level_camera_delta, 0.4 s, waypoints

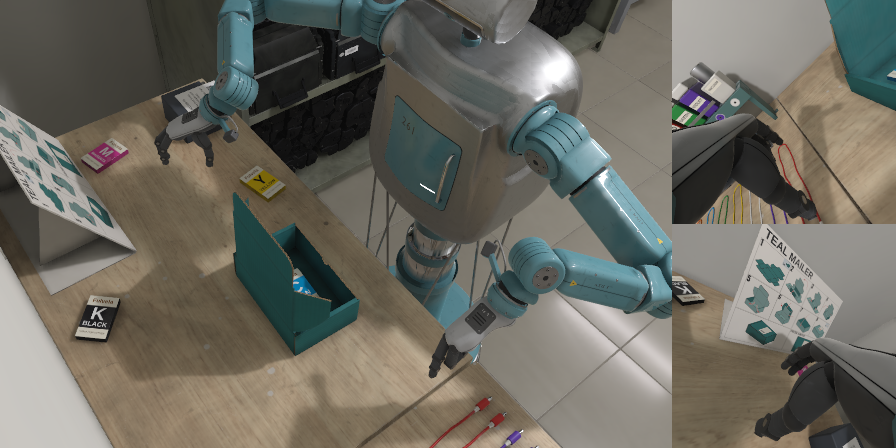R -268 1030 1008, -5 100 -2, -100 -5 3, 78, tips 15 0 124, 21 93 125, 4 94 125. L 256 995 534, 0 100 0, 79 0 61, 62, tips 15 6 125, 15 -99 125, 6 -44 74. Base. Camera 1169, 4 77 63, 100 -5 0

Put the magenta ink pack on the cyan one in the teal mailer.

R361512567494539500501t500500500i500500500m500500500 L500500500500500500499t500499500i500500500m500500500 B500500500
